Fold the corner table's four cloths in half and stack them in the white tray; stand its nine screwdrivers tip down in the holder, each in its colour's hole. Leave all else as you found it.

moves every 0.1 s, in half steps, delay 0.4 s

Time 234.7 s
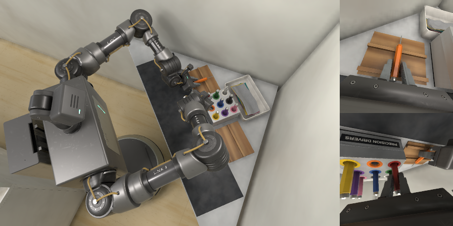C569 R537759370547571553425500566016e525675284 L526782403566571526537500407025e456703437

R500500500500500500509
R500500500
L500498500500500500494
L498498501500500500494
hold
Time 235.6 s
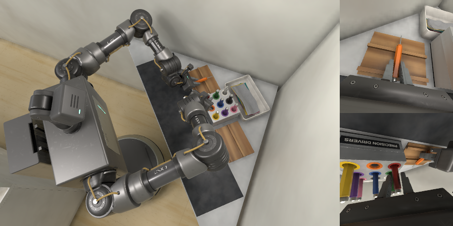C569 R537760370547571553425500566025e525676284 L526782403566571526537500407016e456703437

hold
hold
hold
hold
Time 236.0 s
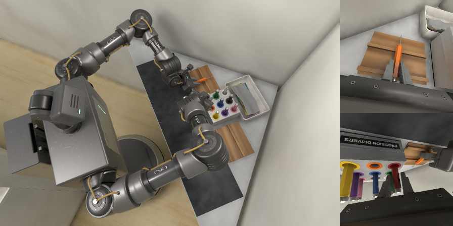C569 R537760370547571553425500566025e525676284 L526783403566571526537500407016e456703437

hold
hold
hold
R496492496 L500482500
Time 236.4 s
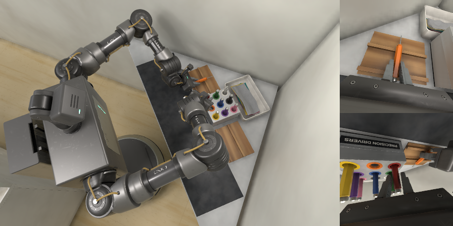C569 R537760370547571553425500566025e525676284 L526783403566571526536500407016e456703437

R490486489 L498464501
R484476481 L497442499
R482472478 L494428496503502501500e506442495
R479468477 L490420494511510504500e509432491
R478468475 L487422491517518507500
R481468476 L485432492522524509500
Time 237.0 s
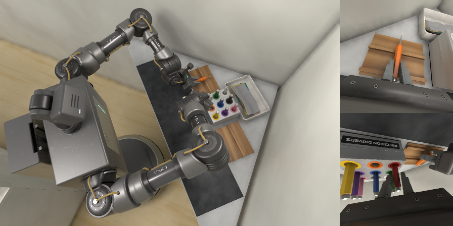C569 R536759369547571553425500566025e525675284 L526779403566571526536500407016e456701437

R486468476e494464483 L485438492525526510500
R495470471e497466477 L487446491525526510500e501434484
R503472465e500472469 L488452490525526510500e499426480
R508474462 L488456490525528510500e495436485
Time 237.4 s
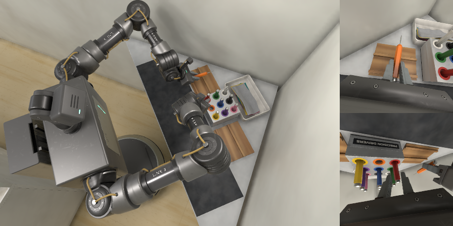C569 R532753364547571553425500566025e524669281 L524764402566571525530507405016e457688436

R510478462500502500500 L489458492523528511500e489440488
R511480463 L490460494523526511500e490440485
R511482463500502500500 L490464494525526510500e494450483
R514482461 L494466492524528508500e491464491
